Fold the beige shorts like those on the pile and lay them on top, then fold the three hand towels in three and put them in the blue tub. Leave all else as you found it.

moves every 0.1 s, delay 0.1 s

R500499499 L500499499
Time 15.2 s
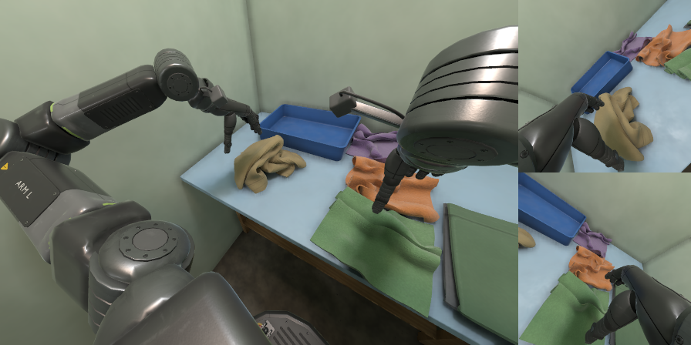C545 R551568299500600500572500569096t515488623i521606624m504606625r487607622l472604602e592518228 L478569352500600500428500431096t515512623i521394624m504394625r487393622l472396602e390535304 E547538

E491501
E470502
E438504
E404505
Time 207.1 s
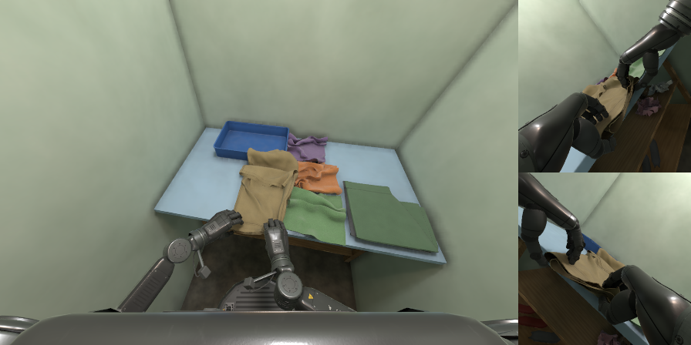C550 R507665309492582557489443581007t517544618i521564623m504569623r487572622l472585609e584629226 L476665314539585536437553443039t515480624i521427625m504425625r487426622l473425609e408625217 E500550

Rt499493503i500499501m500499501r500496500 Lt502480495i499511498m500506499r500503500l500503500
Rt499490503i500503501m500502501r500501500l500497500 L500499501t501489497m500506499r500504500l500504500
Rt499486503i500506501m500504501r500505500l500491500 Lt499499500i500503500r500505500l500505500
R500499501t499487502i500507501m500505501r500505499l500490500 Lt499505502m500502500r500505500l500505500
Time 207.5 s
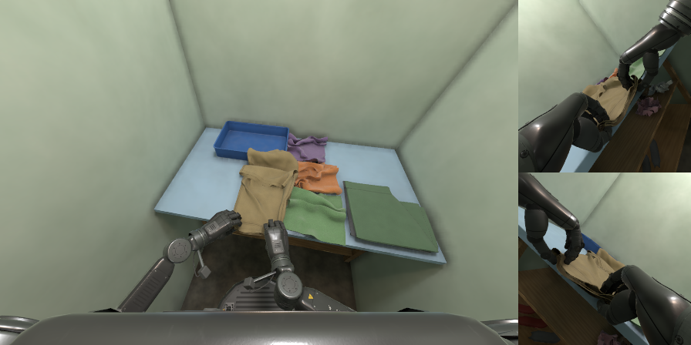C550 R507664309492582557489443581013t516536622i521563624m504566624r487566622l472583609e584629226 L476664314539585536437553443010t517459620i520438624m504431624r487431622l473430609e408625217 E500550

Rr500504499 Lt499507503i501499501m500501501r500504500l500504500
Lt499506502m500500501r500503500
Lt499505502r500502500l500502500
Rt500502500m500499500r500495500l500495500 Li500499500
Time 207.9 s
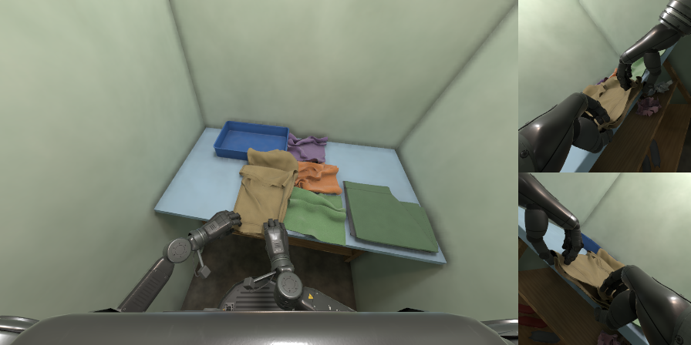C550 R507664309492582557488443581032t515524624i521570625m504571625r487572621l472573609e584629226 L476664315539585536437553443017t516467623i521437625m504432625r487437622l473435609e408625217 E500550

Rt501510498i500496499m500497499r500494500l500494500 L501499500t500504501i500498500r500498500l500498500
R501499501t501518496i500491498m500495499 Lt500506501i500496501r500495500l500495500
Rt502519495i500490498m500495499 Li500496501r500495500l500494500
Rm500496499r500498500l501498500
Rt500504500m500497500r500496500l501497500
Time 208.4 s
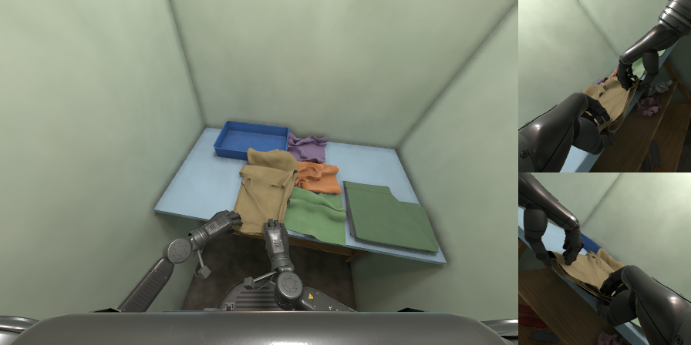C550 R507664309492582557489443581011t516538621i521563624m504566624r487566621l472568609e584629226 L476664314539585536437553443024t515472624i521433625m504432625r487433622l473431609e408625217 E500550

Rl500497500 Lt500497500i500501500r500504500l500504500
Rm500498500r500496500l500497500 L501499501t500493499i500503499m500501500r500506500l500506500
Rt500499500i500498500m500498500r500497500l500497500 Lt501489498i500506499m500502500
Rt499497501i500499501r500497500l500497500 Lt501489497i500506499
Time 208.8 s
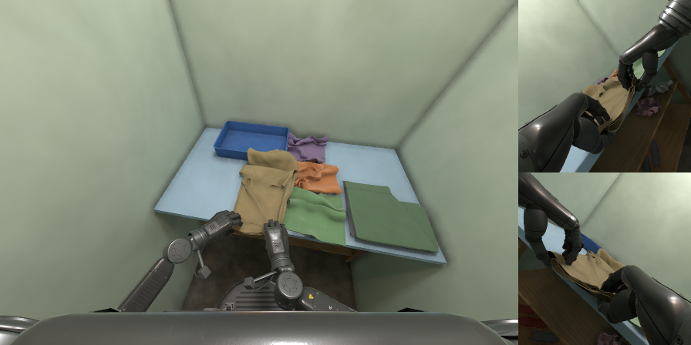C550 R507664309492582557489443581007t516541621i521561623m504563624r487563622l472564609e584629226 L476664314539585536437553443021t515469624i521434625m504433625r487436622l473434609e408625217 E500550

R500499501t499495502i500500501m500500501r500497500 Lt500493498m500502499l500502500
Rt500501500i500498500m500499500 L500499501t500490497i499505499m500504499r500502500
Rt500505499i500497499m500498500r500497500l500499500 Lt501490497i499506498m500504499l500502500
Rt500505499l500498500 L500499501t501492497
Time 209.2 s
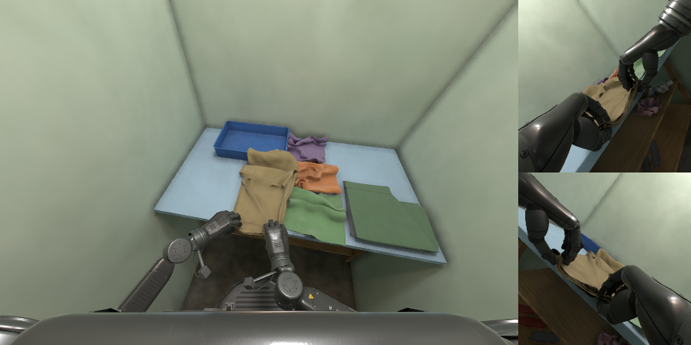C550 R507664309492582557488443581009t516537623i521561624m504562625r487561622l472561609e584629226 L476664314539585536437553443007t516459622i521440624m504436624r487439622l473437609e408625217 E500550

Rt500502500i500498500 Lt501495499m500503500r500502499l500502500
R500499500t500506498i499495499m500497499r501498499 Lt501489496i500508498m500504499
Rt501511496i499493498m500496499r501497499l500499500 L501499501t501487495i500509498m500505499
R501498501t502519492i499488496m500493498l500499500 Lt503480490i500514495m501507497r500502500l500502500
Rt503522490i500487495m500493497 L501498501t503478489i499515494m501507497
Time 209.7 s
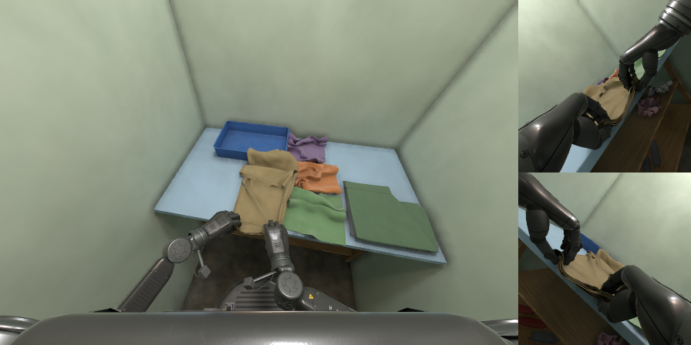C550 R507664309492582557489443581005t516540622i521559624m504561624r488559622l472559609e584629226 L476664314539585536437553443003t516457622i521440625m504438624r487441621l473439609e408625217 E500550

Rt503523489i500485495m500492497l500499500 L500498501t503477488i499516494m500507497r500502500l500502500
R500499501t503524488i499485494r500497500l500499500 Lm500507498
Ri498484494m501491497l500498500 L500499501r500502500
Rt503524487r500497500 Li500517494l500501500
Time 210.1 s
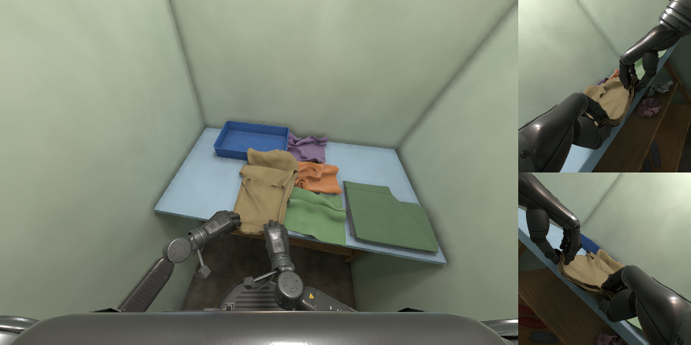C550 R507663309492582557488443581002t516542622i521559625m504560625r488557622l472558609e585628226 L476663314539585536437553443002t516457621i520440625m504440624r487442621l473441609e408625217 E500550

Ri500483493m501490496 Lt503477488m500507497
Rt503525487 Lt503476488r500502500l500501500
Rr500498499l500499500 Li499518493m500508497l500501500
hold
Ll500501500
Rr500498500 Lt503475487
Lr500502500
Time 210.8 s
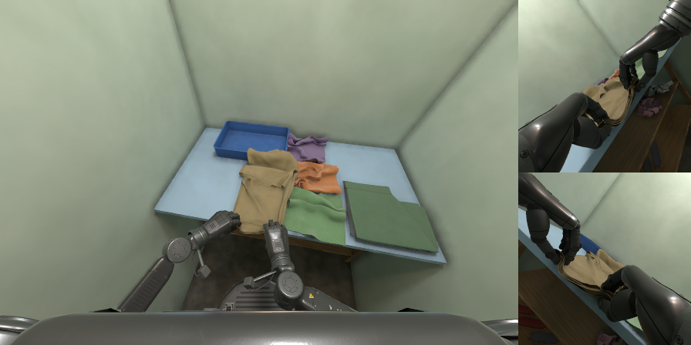C550 R507663309492582557489443581002t517542622i522559625m504560625r487555622l472556609e584629226 L476663315539585536437553443001t516457622i520440625m504441624r487444622l473443609e408625217 E500550

hold
Rr500498499 Li500519493m501508497l500501500
R501498501 L500499501
R501492503 L501493503
R502484505e503499505 L501485505500499500500
R502474509e504499508 L502474509t502474487m500508497
R503467511e503499510 L502467512500498500500
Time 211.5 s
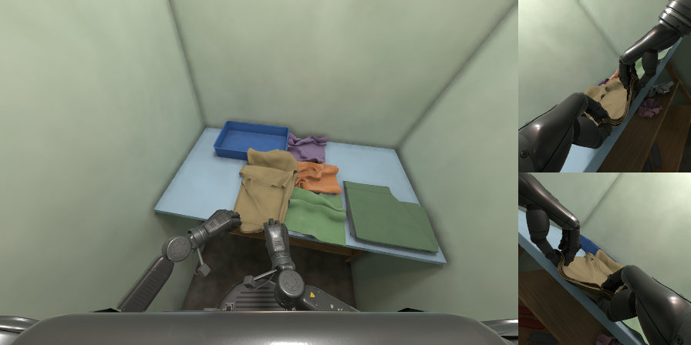C550 R508660310492582557489443581002t517542622i522559625m504560625r487554622l472556609e585628227 L476660315539585536437553443001t517457622i522440625m504441625r487445622l473444609e409625217 E500550

R503463514e502500512 L502463515
R503462515e500500514 L503463515i498520492m500509496r501501499l500501500
R503463516500501500500e499501516 L503463516500499500500
R503463516 L503463517t502474486
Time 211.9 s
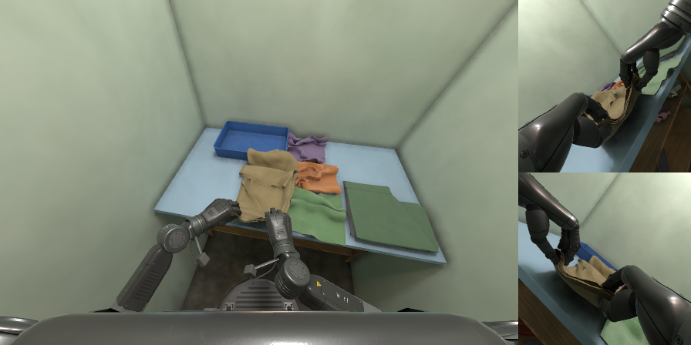C550 R508647315492582557489443581002t517542622i522559625m504560625r487554622l472556609e586628232 L477647320539585536438553442001t517457622i522440626m504441625r487446622l473444609e412627220 E500550

R503465517501501500500 L502465517501500499500m501509496r500501500e508505522
R503464518i498483493 L502464518502500498500
R503465519502501500500 L502465519502500498500
R503465520503501500500 L502466520503500498500
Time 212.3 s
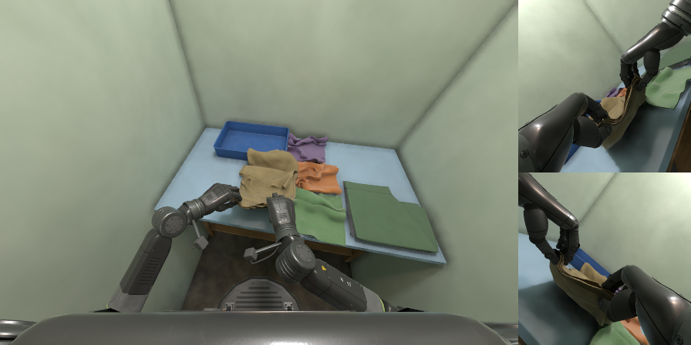C550 R510633321493582557490442581002t517543622i522559625m504560625r487554622l472556609e584629239 L478633326539584538439555442001t517457622i522440626m504441625r488447622l473445609e415629228 E500550

R503465521503501500500e493499527 L502465521503500497500
R503466521503501500500e494498528 L503466521503500496500
R503466520503501501500e493497528 L503466520503500496500
R503465520503501501500 L503466520504500497500
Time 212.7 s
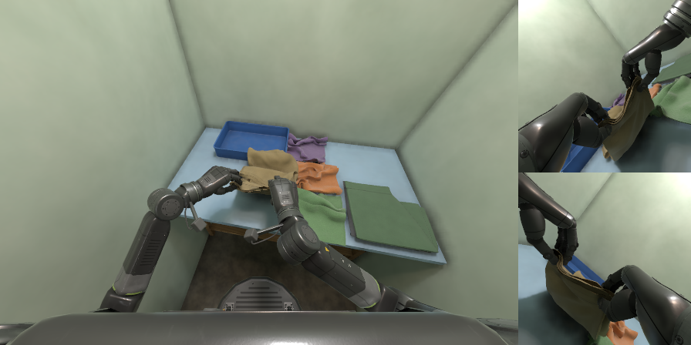C550 R511619329493579560491439579002t517543622i522559625m504560625r487554622l472556609e581629248 L479620334542581541442559444001t517457622i522440626m504441625r488447622l473445609e416630240 E500550

R504465520503501500500 L503465520503500497500
R504465520503501500500 L503466520503500497500
R504465519503501500500 L503466520503500497500e508494530
R503465519504501501500 L503466519504500497500e509493530
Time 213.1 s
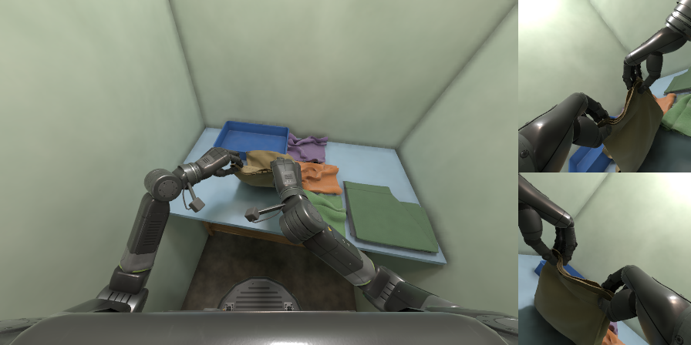C550 R512606337494577563492436577002t517543622i522559625m504560625r487554622l472556609e578627259 L480606342546577544444563447001t517456622i522440626m504441625r488447622l473445609e418628252 E500550

R504466519504501501500 L503465519504500497500
R504467519504501500500 L503466519503500497500
R504465519505501500500e496486528 L504465520503500496500
R504465519505501500500 L504466519503501496500
